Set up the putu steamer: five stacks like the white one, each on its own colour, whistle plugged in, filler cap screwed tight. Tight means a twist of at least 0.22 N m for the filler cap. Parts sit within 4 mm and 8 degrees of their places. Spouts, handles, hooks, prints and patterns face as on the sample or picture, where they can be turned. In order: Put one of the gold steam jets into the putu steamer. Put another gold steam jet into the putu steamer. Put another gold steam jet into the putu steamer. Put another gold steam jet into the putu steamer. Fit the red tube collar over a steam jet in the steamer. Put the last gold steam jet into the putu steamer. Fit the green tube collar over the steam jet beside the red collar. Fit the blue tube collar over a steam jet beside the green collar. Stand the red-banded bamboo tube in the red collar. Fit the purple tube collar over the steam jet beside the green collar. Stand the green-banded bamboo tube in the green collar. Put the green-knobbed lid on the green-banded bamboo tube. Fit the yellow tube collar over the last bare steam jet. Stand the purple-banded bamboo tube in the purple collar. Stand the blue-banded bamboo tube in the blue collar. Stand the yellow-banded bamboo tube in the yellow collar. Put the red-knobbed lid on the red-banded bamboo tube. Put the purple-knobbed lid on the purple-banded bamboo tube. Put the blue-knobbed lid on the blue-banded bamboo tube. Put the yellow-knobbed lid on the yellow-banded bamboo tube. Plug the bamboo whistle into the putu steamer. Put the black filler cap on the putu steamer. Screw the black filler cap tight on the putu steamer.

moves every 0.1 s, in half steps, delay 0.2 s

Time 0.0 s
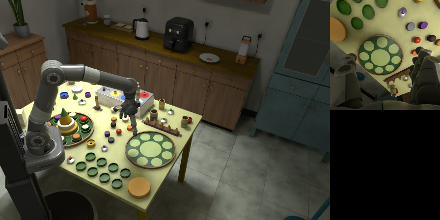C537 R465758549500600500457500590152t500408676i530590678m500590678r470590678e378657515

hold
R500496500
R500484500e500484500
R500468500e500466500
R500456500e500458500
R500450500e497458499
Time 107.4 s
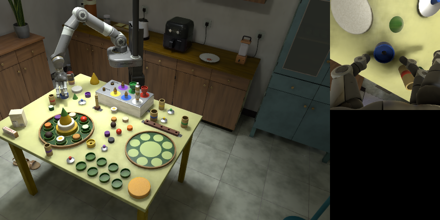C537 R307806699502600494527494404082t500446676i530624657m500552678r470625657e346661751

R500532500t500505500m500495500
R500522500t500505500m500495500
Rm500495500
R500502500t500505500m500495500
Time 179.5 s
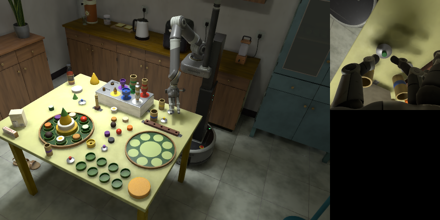C537 R537804666501600494518494402030t500472676i530624657m500526678r470622659e537656730

R500520500t500501500r500503498
R500530500t500504499i500499502m500496499r500502498
R500532500t500504500i500501500m500497500r500502498
R500526500t500505500m500496500
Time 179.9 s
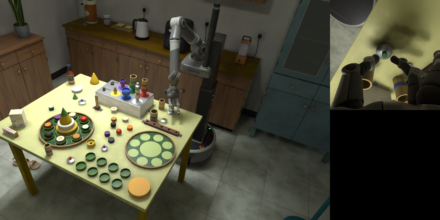C537 R537807666501600494518494402030t500473676i530624657m500526678r470623658e537657729

R501520502t500504500m500497501
Rt500505500m500496500
R500502500t500505500m500496500
R500500500t500505500m500495500
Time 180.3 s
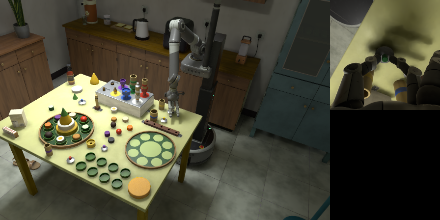C537 R537812666501600494518494402021t500478676i530624657m500521678r470624657e536661726

Rt500499500m500496500
Rt500501500m500499500
Rt500504499i500499501m500495498r500498502
R501498502t500508497i500495504m500491496r500493506
R500486500t500508497i500491507m500489496
R498470501t500508497i500492507m500489496r500492506
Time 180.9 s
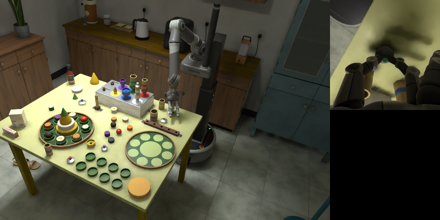C537 R537812666501600494518494402014t500480676i530624658m500518678r470624657e536661725

R491448504i500492506r500492506
R482428508i500492506m500489496r500492506
R473412512i500492505r500492505
R464404514i500493505r500492505
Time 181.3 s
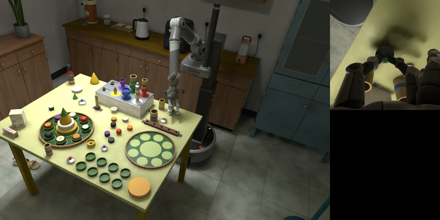C537 R536806666501600494518494402012t500482676i530614666m500517678r470615665e537657729

R457404517i500494503r500492505
R452406519i500496502r500492505e505466566
R448410521i500499500
R442414522i500496502
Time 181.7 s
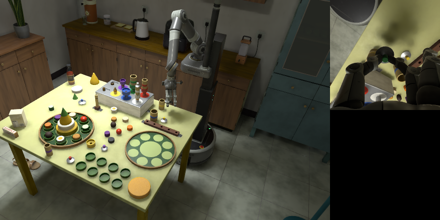C537 R528785670500600493518494402012t500482676i530606672m500517678r470605671e539647743

R438418523
R434422525
R429426527i500496502
R426430531
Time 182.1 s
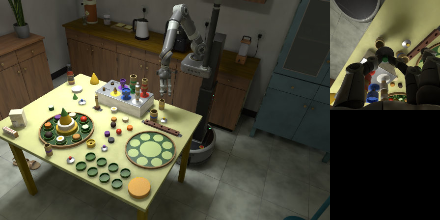C537 R516766674501600493518493402012t500482676i530601674m500517678r470600675e542640756

R422434530
R418440532
R414450534
R411456535
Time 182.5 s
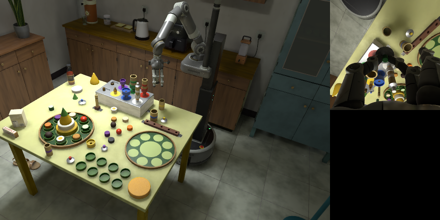C537 R500750681501600493518493402012t500482676i530598675m500517678r470599675e543638763

R407466537
R405476538
R405490538
R409502536
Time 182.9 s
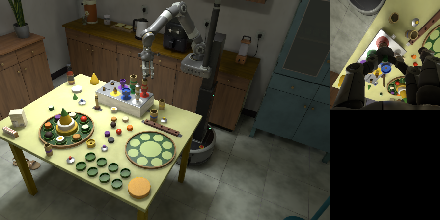C537 R480740689501600494518493402012t500482676i530597676m500517678r470599675e538640766

R423518530
R441530524
R463532514
R484528507
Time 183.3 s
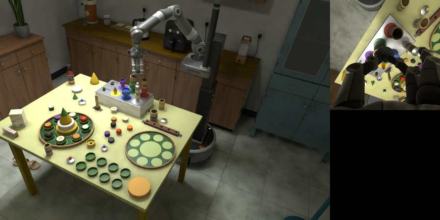C537 R460740697502600494518494402012t500482676i530597676m500517678r470599675e529648767

R495514502
hold
hold
hold
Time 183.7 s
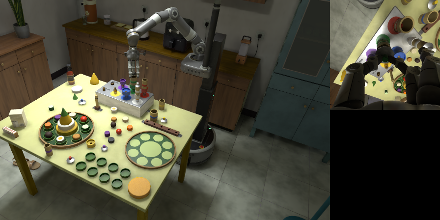C537 R454746699501600494518494402012t500482676i530597676m500517678r470599675e524651767

R502510499
R502518499
R500518500
R501514502
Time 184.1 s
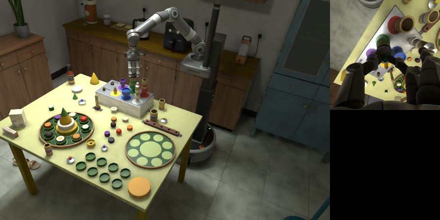C537 R455748699501600494518494402012t500482676i530597676m500517678r470599675e524652767

R501510502
R500510500
R500510500
R503508501
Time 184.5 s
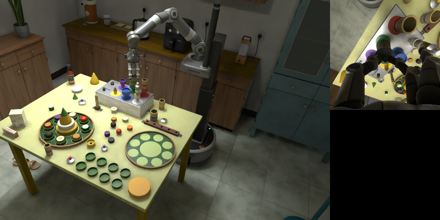C537 R455751699501600494518494402012t500482676i530597676m500517678r470599675e524652767

R503504501
hold
hold
Rt500504499i500499500m500494498
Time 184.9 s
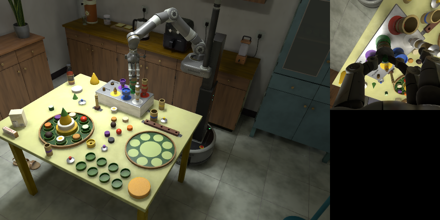C537 R455752699501600494518494402012t500482675i530597676m500517678r470599675e523653767

R500500500t500499500i500499500m500499500
Rt500498500i500501500m500501500
R500498500t500497500i500501500m500502500
R500486500t500496500m500504500
R500472500t500493500i500507496m500507500r500507496
R501454502i500515491r500514491
R501444502t500495500i500520487r500514491
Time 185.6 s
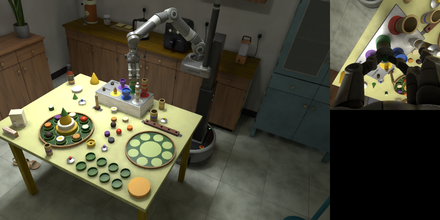C537 R455751699501600494518494402018t500479676i530598676m500520678r470599675e524652767

R502448499i500516489m500501500r500514490
R500460500i500512490r500513490
R500480500i500508494r500510492
hold
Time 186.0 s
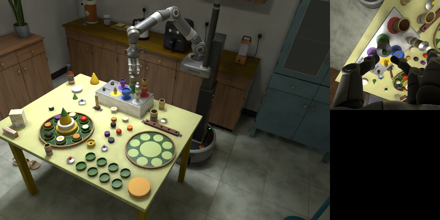C537 R455740699500600494518494402030t500473676i530616664m500526678r470614666e527649767

Ri500503498
Rr500501499
hold
B498500498
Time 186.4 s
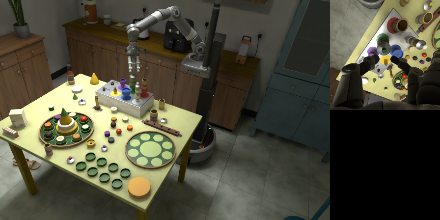C537 R455737699501600494518494402030t500472676i530624657m500526678r470624658e527649767

Rr500502498 B493500494
Rr500502498 B488500489
B484500485
B479500481
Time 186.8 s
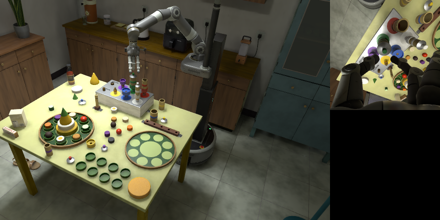C537 R455738699501600494517494402030t500472676i530624658m500526678r470623659e528649767

Rr500503497 B475501477
R501498502 B470501472
B466501470
B462501467
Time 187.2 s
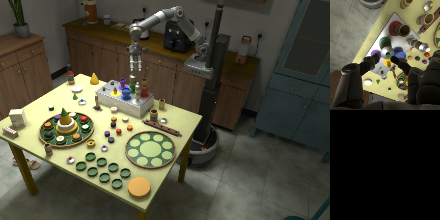C537 R459737704500600494512494401030t500472676i530624658m500526678r470623659e536649768

R502500499 B458501462
B454502458
B451502455
B447502453
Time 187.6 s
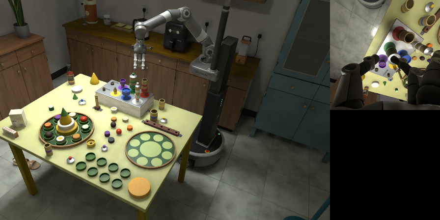C537 R468737713500600494501494400030t500472676i530624658m500526678r470622659e551649768

B444503450
B441503447
B438503446
B436503443
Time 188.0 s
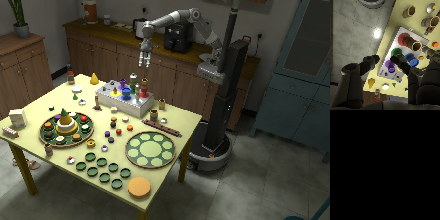C537 R482737723499600494486494401030t500472676i530624658m500526678r470622659e572649765

R502500499 B434504440
R501500502 B432504439
B430504438
B429505437
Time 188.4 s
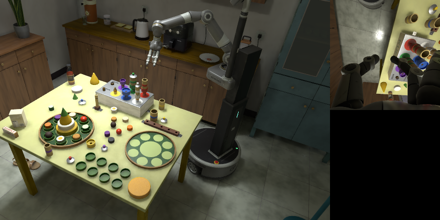C537 R500737733498600494469494405030t500472676i530624658m500526678r470622659e597649758

B428505436
B428505437
B427505436
B426505436
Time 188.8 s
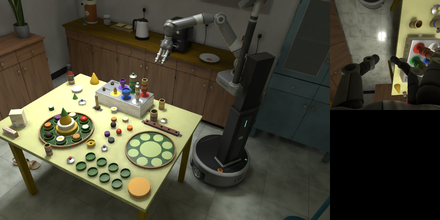C537 R523737740497600495451494413030t500472676i530624658m500526678r470622659e622649745

B427505436
B428505436
B428505437
B430505439
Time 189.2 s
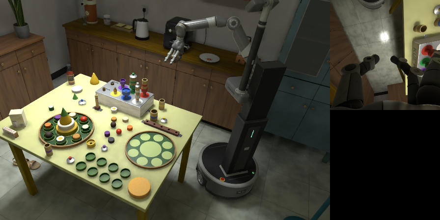C537 R547737742496600496434494425030t500472676i530624658m500526678r470622659e645649727

B431505439
B433504441
B434504444
B437504445
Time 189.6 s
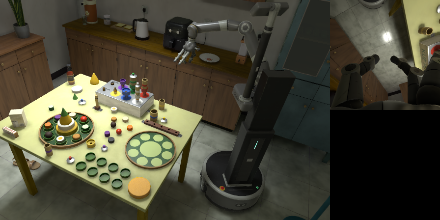C537 R570737739495600496420494440030t500472676i530624658m500526678r470622659e663649705

B439504447
B442503451
B445503455
B449503457
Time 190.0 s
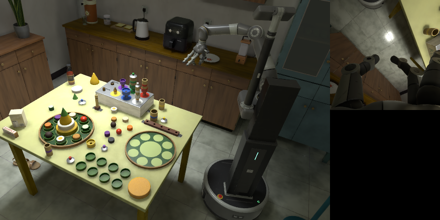C537 R590737733494600498411494455030t500472676i530624658m500526678r470622659e675649682

B452502460
R500500500 B456502464
B460502467
B464501471
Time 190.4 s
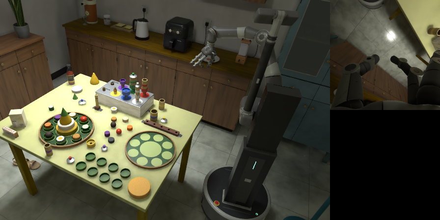C537 R605737725494600498405494469030t500472676i530624658m500526678r470622659e682649662

B467501476
R498500501 B472501478
B476501482
R498500501 B481500487
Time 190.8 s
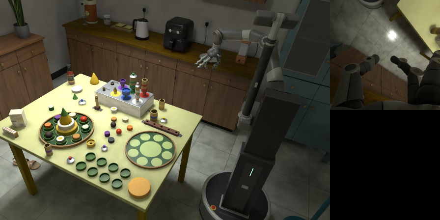C537 R615737718494600499402494479030t500472676i530624658m500526678r470622659e685649647

B485500491
B490500493
B495500495
B497500499
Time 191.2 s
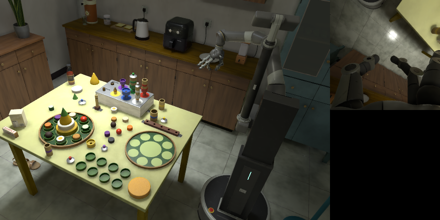C537 R618737713494600499401494484030t500472676i530624658m500526678r470622659e685649639

B490500506
B479500517
B467499531
R494498492 B457498544
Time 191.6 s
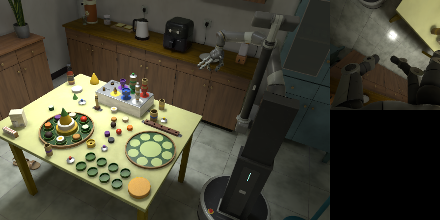C537 R618738711494600499401494484030t500472676i530624658m500526678r470622659e684649636

B448497551
R498498496 B442497555
B438496558
R501498497 B437496560
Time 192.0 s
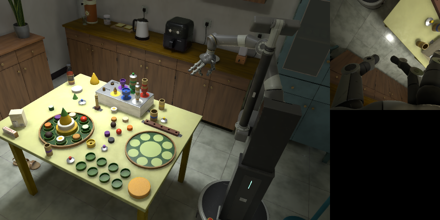C537 R593738685494600498404494473030t500472676i530624658m500526678r470622659e668649619

R499500498500498500500 B437496558
B439496555
R503500501500500500500 B444496550
B451497543
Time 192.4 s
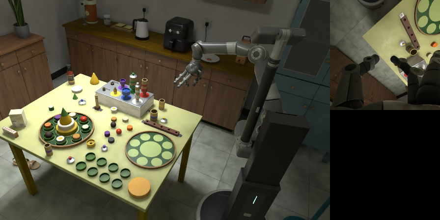C537 R563737640494600497410494456030t500472676i530624658m500526678r470622659e648649588

R503500503 B460497533
R505500506 B471498524
R502500505 B482498513
R503500507 B493499504
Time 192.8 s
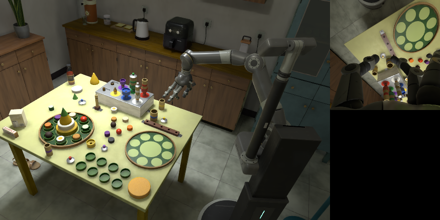C537 R544737601495600497417494444030t500472676i530624658m500526678r470622659e636649562

B500499504
B502499511
B502499520
B502499528
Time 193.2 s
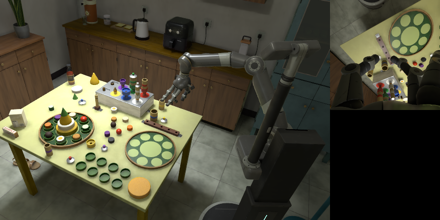C537 R542737594495600497419494442030t500472676i530624658m500526678r470622659e634649556

R499500498 B502499534
R500502500 B503499540
R499500498 B504499546
B504499553
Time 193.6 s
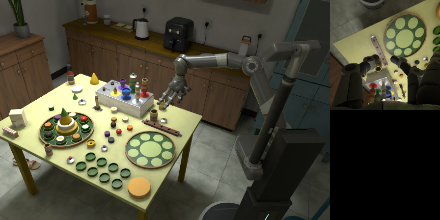C537 R534737584495600496424494436030t500472676i530624658m500526678r470622659e629649554

B504499559
R499500498 B505499563
B506499567
B506499572
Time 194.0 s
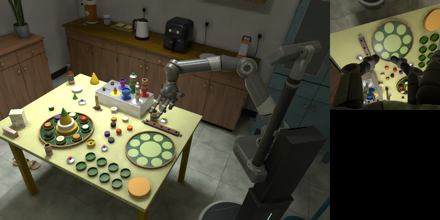C537 R520737562496600495435494425030t500472676i530624658m500526678r470622659e619649548

B506499576
B506499579
B506499582
R502500499 B507499583
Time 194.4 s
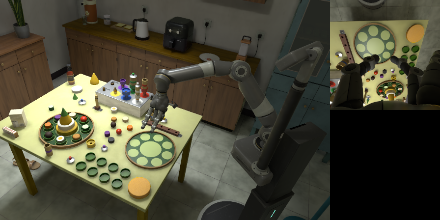C537 R507737531497600495452494412030t500472676i530624658m500526678r470622659e606649538

B507499584
B507499586
B507499585
B507499583
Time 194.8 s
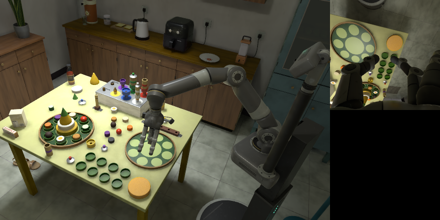C537 R501737491499600494475494403030t500472676i530624658m500526678r470622659e595649522

B507499582
B507499580
R500498500 B507499577
B506499573
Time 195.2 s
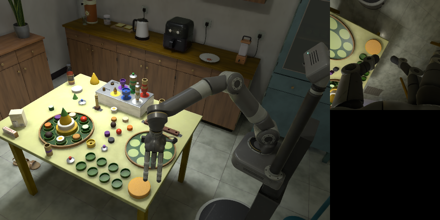C537 R505737451500600494500494400030t500472676i530624658m500526678r470622659e589649505

B506499569
B506499563
B506498558
R499500503 B505498552
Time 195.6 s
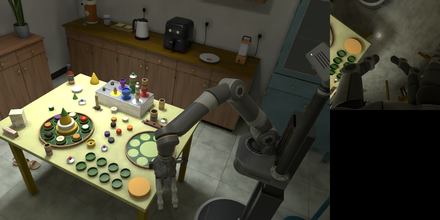C537 R517737418501600494522494403030t500472676i530624658m500526678r470622659e587649488

B504498546
B503498539
R499500503 B503498531
B503498523
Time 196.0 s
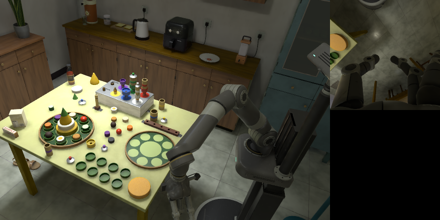C537 R529737396502600494537494407030t500472676i530624658m500526678r470622659e587649476

B502498516
R499500503 B501498509
hold
hold
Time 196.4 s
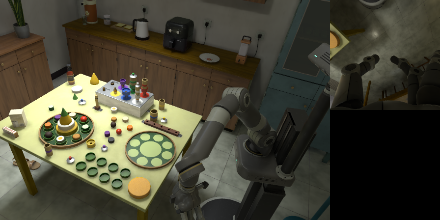C537 R536737386503600495544494410030t500472676i530624658m500526678r470622659e588649471

hold
R500498500
hold
hold
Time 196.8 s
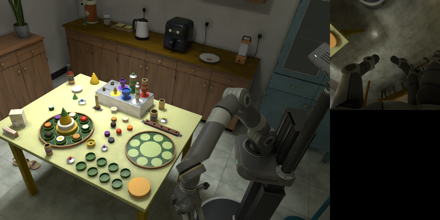C537 R537737385503600495544494411030t500472676i530624658m500526678r470622659e588649470

hold
B502500499
B507500497
B516500494
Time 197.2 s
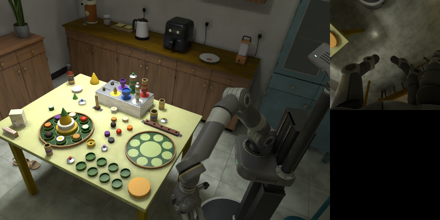C537 R536737386503600494544494411030t500472676i530624658m500526678r470622659e588649471

B525500492
B534500493
B541500490
B548500485
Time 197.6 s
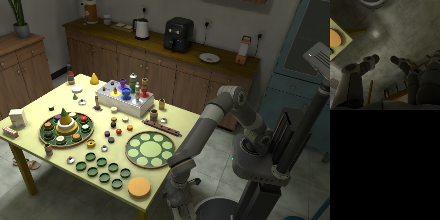C537 R526737392502600494541494409030t500472676i530624658m500526678r470622659e580649475

B554500481
B559500478
R497500503 B563500475
B566500472
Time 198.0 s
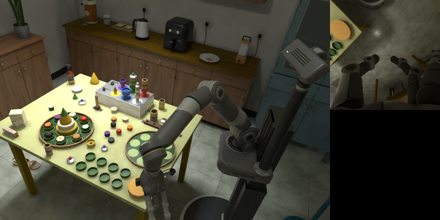C537 R499737404502600494535494407030t500472676i530624658m500526678r470622659e558649484

B567500469
B567500468
B567499467
B565499467
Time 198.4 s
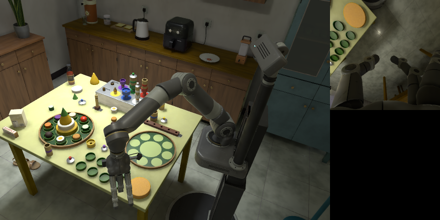C537 R462737425502600494527494404030t500472676i530624658m500526678r470622659e529649499

B561499469
B556500472
B551500474
B544500476
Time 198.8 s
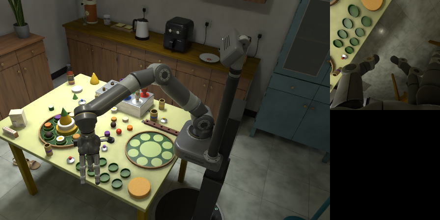C537 R427737450501600494517494402030t500472676i530624658m500526678r470622659e501649517

B537500479
B529500484
R505498496 B521500489
B512500494
